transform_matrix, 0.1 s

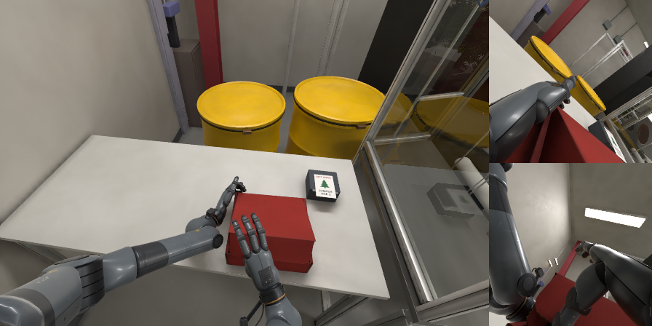R 398 48 182, 83 49 -28, 24 14 96, 96, tips 17 -37 106, 32 130 106, 6 131 107, -20 130 104. L 610 52 97, 34 -94 -9, -94 -35 6, 0, tips 67 -95 79, 27 -81 104, 6 -85 111, -16 -78 105. Base. Head 7 46. Camera 130 10 769, 69 8 -72, 12 -99 0
right matrix: -0.506 0.240 0.828 0.398 0.863 0.139 0.487 0.048 0.002 0.961 -0.278 0.182; gripper: 0.096; thumb: 0.017 -0.037 0.106; index: 0.032 0.130 0.106; middle: 0.006 0.131 0.107; ring: -0.020 0.130 0.104
left matrix: 0.084 -0.936 0.341 0.610 -0.061 -0.347 -0.936 0.052 0.995 0.057 -0.086 0.097; gripper: 0.000; thumb: 0.067 -0.095 0.079; index: 0.027 -0.081 0.104; middle: 0.006 -0.085 0.111; ring: -0.016 -0.078 0.105
base: 0.000 0.000 0.000
head: 0.119 0.800

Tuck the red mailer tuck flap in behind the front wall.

right matrix: -0.498 0.233 0.835 0.404 0.867 0.136 0.479 0.050 -0.002 0.963 -0.270 0.186; thumb: 0.016 -0.036 0.106; ring: -0.021 0.130 0.104
left matrix: 0.087 -0.935 0.343 0.609 -0.060 -0.349 -0.935 0.052 0.994 0.061 -0.087 0.096; thumb: 0.066 -0.095 0.079; index: 0.027 -0.081 0.105; ring: -0.016 -0.075 0.104
